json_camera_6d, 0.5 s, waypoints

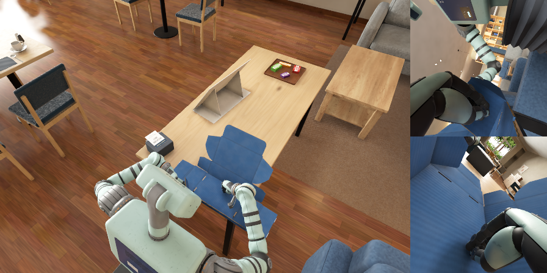R 104 284 1314, -9 53 84, -55 -73 40, 0, tips 10 35 100, 18 38 104, 3 41 104. L -110 252 1315, 74 58 34, -34 -12 93, 0, tips 14 -39 104, 18 -47 106, 4 -39 104. Base. Camera 1195, -1 -65 -76
{"right": {"position": [0.104, 0.284, 1.314], "rotation": [-0.832, 0.425, -0.356, -0.547, -0.732, 0.405], "gripper": 0.000, "thumb": [0.010, 0.035, 0.100], "index": [0.018, 0.038, 0.104], "middle": [0.003, 0.041, 0.104]}, "left": {"position": [-0.110, 0.252, 1.315], "rotation": [-0.586, 0.803, -0.109, -0.335, -0.118, 0.935], "gripper": 0.000, "thumb": [0.014, -0.039, 0.104], "index": [0.018, -0.047, 0.106], "middle": [0.004, -0.039, 0.104]}, "base": [0.000, 0.000, 0.000]}

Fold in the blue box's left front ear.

{"right": {"position": [0.104, 0.290, 1.321], "rotation": [-0.831, 0.423, -0.360, -0.548, -0.729, 0.409], "gripper": 0.000, "thumb": [0.010, 0.035, 0.101], "index": [0.018, 0.039, 0.104], "middle": [0.002, 0.044, 0.106]}, "left": {"position": [-0.051, 0.261, 1.285], "rotation": [-0.582, 0.805, -0.110, -0.338, -0.117, 0.934], "gripper": 0.000, "thumb": [0.013, -0.040, 0.103], "index": [0.017, -0.044, 0.104], "middle": [0.003, -0.041, 0.104]}, "base": [0.000, 0.000, 0.000]}
